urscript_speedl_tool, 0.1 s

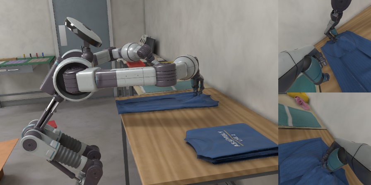R 373 557 1809, -3 100 -3, 68 4 73, 0, tips 21 47 154, 29 64 155, 4 59 153. L 140 489 1920, 0 100 -1, -99 -1 -12, 31, tips 21 -33 153, 30 -83 154, 6 -84 154. Base. Camera 608, -1 28 96, 100 5 0

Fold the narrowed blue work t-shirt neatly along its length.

speedl(in_tool([-0.022, -0.021, -0.053, 0.00, 0.00, 0.00]), a=5) # right
rq_move(255) # right
set_thumb([0.000, 0.000, 0.000]) # right
set_index([0.000, 0.000, 0.000]) # right
set_middle([0.000, 0.000, 0.000]) # right
speedl(in_tool([0.000, 0.000, 0.000, 0.00, 0.00, 0.00]), a=5) # left
rq_move(189) # left
set_thumb([0.000, 0.000, 0.000]) # left
set_index([0.000, 0.000, 0.000]) # left
set_middle([0.000, 0.000, 0.000]) # left
set_base([0.000, 0.000, 0.00])
